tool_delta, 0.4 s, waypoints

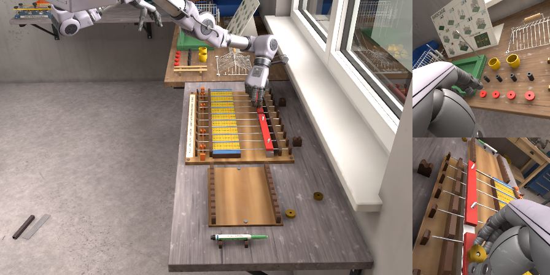R 195 693 1343, 0 100 0, -40 0 -92, 20, tips 14 29 124, 22 65 125, 5 63 124, -12 43 55, -28 40 51. L -283 553 1893, 0 100 0, -76 0 -65, 96, tips 15 12 123, 26 -105 124, 5 -106 125, -16 -106 122, -40 -102 103. Base. Camera 743, -1 53 85, 100 1 0

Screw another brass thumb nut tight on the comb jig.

R501502500499499488501t500499500i500501500m500501500r500500500l500499500 L501500500500500500500t500500500i500500500m500500500 B500500500
